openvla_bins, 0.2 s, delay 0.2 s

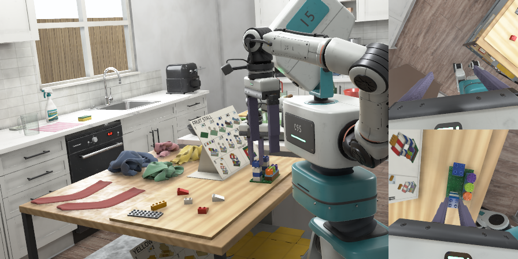R 267 139 1976, 8 98 21, 88 3 -48, 30. L 180 31 1191, 8 98 20, -22 -18 96, 128. Base. Camera 657, -8 -98 -20

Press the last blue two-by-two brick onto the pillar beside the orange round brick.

128 131 129 128 128 128 38 128 128 128 128 128 128 255 128 128 128
